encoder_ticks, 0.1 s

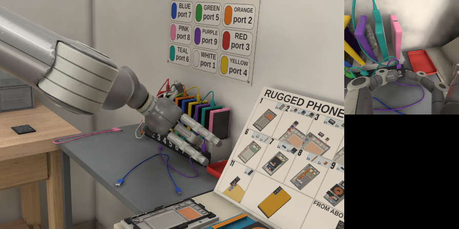R joints 79 109 69 110 35 -83 21, 665 -282 79, 63 -48 -61, -58 -81 3, 15, tips 0 -20 157, 30 124 157, 0 18 160, -30 125 157. Torso joints 917. Base. Camera -263 -810 473, 80 53 -29, 56 -83 4
2953,3286,2837,3301,2444,1102,2287,15,0,-20,157,30,124,157,0,18,160,-30,125,157,917,0,0,2048

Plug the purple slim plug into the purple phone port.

2897,3306,2919,3287,2642,893,2383,14,0,-20,158,30,124,157,0,18,160,-30,124,157,917,0,0,2048
